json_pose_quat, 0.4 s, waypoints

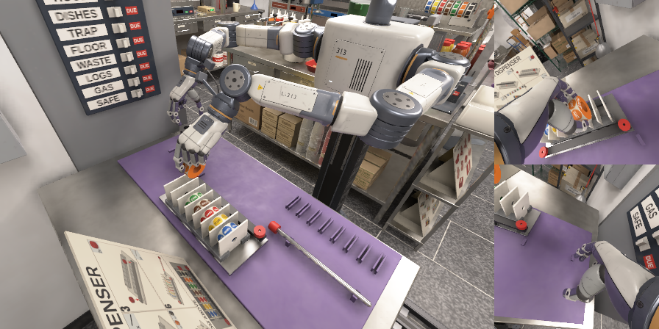R 533 -350 134, -9 18 -98, 97 -20 -12, 72, tips 15 3 124, 24 90 126, 7 90 126, -10 40 66, -22 39 59. L 692 -95 172, 7 -15 -99, -99 -8 -6, 35, tips 15 -12 125, 15 -79 125, 6 -45 63, -10 -42 56, -22 -42 51. Base. Camera 930 323 568, -55 -53 -65, -71 70 4
{"right": {"position": [0.533, -0.350, 0.134], "rotation": [0.098, -0.774, -0.625, -0.024], "gripper": 0.072, "thumb": [0.015, 0.003, 0.124], "index": [0.024, 0.090, 0.126], "middle": [0.007, 0.090, 0.126], "ring": [-0.010, 0.040, 0.066], "little": [-0.022, 0.039, 0.059]}, "left": {"position": [0.692, -0.095, 0.172], "rotation": [0.031, 0.730, -0.678, 0.079], "gripper": 0.035, "thumb": [0.015, -0.012, 0.125], "index": [0.015, -0.079, 0.125], "middle": [0.006, -0.045, 0.063], "ring": [-0.010, -0.042, 0.056], "little": [-0.022, -0.042, 0.051]}, "base": [0.000, 0.000, 0.000]}

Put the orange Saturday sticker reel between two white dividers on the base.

{"right": {"position": [0.504, -0.434, 0.077], "rotation": [0.001, -0.740, -0.672, 0.001], "gripper": 0.073, "little": [-0.021, 0.039, 0.059]}, "left": {"position": [0.715, -0.099, 0.145], "rotation": [0.005, 0.706, -0.708, 0.000], "gripper": 0.020, "thumb": [0.016, -0.025, 0.124], "index": [0.016, -0.065, 0.124], "middle": [0.006, -0.045, 0.062], "ring": [-0.011, -0.042, 0.057]}}
